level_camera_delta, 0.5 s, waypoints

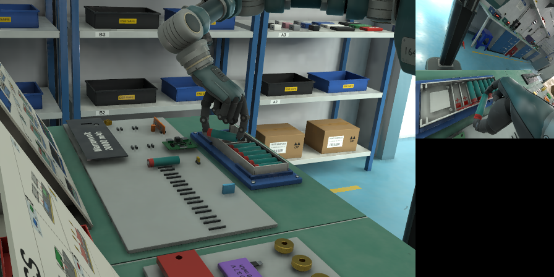R 58 351 1002, 0 100 -1, 93 0 -37, 40, tips 15 9 124, 15 84 125, 6 45 62, -10 43 56, -22 42 51. Base. Camera 419, 3 35 94, 100 -7 0

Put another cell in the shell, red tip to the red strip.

R533504534502414500485t501518498i502482498m500500500r500499500l501500500 B500500500
